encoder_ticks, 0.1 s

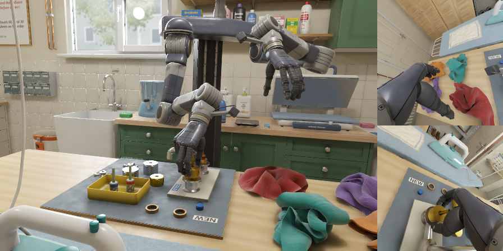R joints 26 22 -38 88 -18 -87 59, 528 -271 87, 0 0 -100, 65 -76 0, 44, tips 15 17 124, 24 76 125, 6 77 125, -10 42 56, -22 42 51. L joints 10 82 -73 87 45 -93 68, 546 -16 310, 0 0 -100, -100 0 0, 96, tips 15 12 123, 21 -106 124, 4 -106 125, -13 -107 122, -28 -104 102. Torso joints 721. Base. Camera 1223 -492 352, -94 28 -18, 28 96 3
2347,2304,1614,3046,1840,1061,2721,44,15,17,124,24,76,125,6,77,125,-10,42,56,-22,42,51,2163,2978,1214,3033,2560,984,2818,96,15,12,123,21,-106,124,4,-106,125,-13,-107,122,-28,-104,102,721,0,0,2048

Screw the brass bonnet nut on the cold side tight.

2456,2250,1606,3107,1976,1205,2378,49,15,14,124,24,78,125,6,78,125,-10,41,59,-22,41,54,2163,2978,1214,3033,2560,985,2818,96,15,12,123,21,-106,124,4,-106,125,-13,-107,122,-28,-104,102,721,0,0,2048
